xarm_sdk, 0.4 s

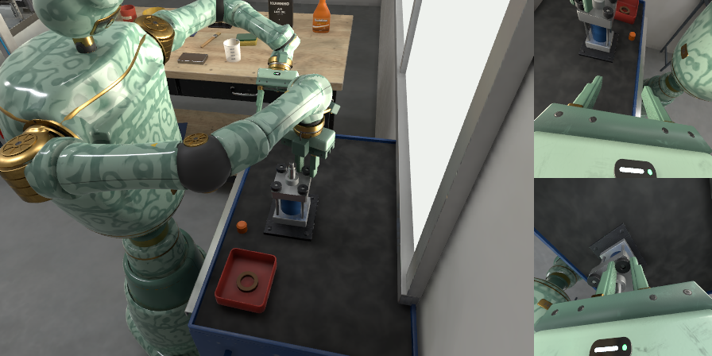R 486 34 143, 0 0 -100, 95 -32 0, 25. L 363 225 152, -1 -77 -64, -100 0 1, 70. Base. Camera 575 -636 795, -19 68 -71, 97 22 -5
right.set_servo_cartesian([486.4, 34.3, 143.3, 180.0, 0.2, 71.3])
right.set_gripper_position(190)
left.set_servo_cartesian([362.9, 225.1, 151.8, 179.1, -50.0, -89.4])
left.set_gripper_position(541)
base.move(0.0, 0.0, 0.0)

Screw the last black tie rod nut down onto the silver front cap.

right.set_servo_cartesian([486.6, 35.4, 143.8, 180.0, 0.2, 80.4])
right.set_gripper_position(306)
left.set_servo_cartesian([362.7, 225.3, 151.8, 179.1, -50.0, -89.4])
base.move(0.0, 0.1, 0.0)
